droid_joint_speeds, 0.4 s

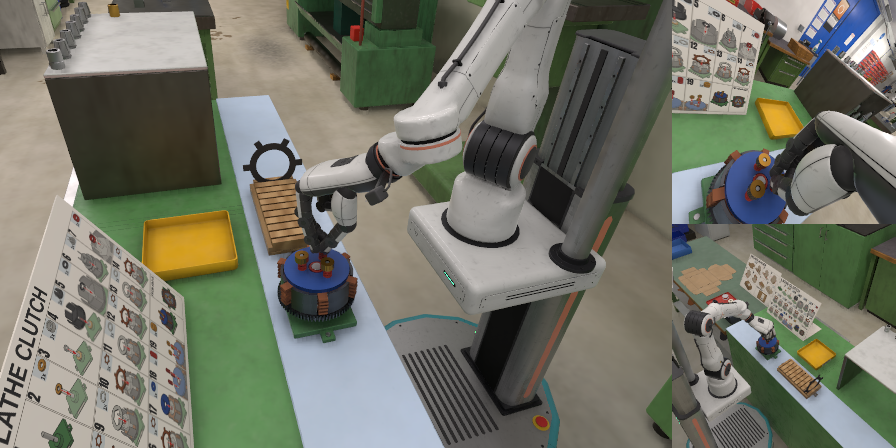R joints -32 -13 138 -69 68 91, 451 74 980, 6 -5 -100, 67 -74 8, 0, tips 25 57 174, 33 70 177, 8 70 170, -14 59 82, -31 59 74. Torso joints 489. Base. Camera 642 704 1498, -26 -77 -59, -95 30 4

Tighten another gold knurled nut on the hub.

[0.00, 0.62, -0.64, 0.15, 1.05, 0.50, 1.00, 0.001, 0.007, -0.003, -0.001, -0.005, -0.001, 0.000, -0.005, -0.001, 0.001, 0.003, -0.004, 0.000, 0.000, 0.000, 0.000, 0.000, 0.000, 0.000]
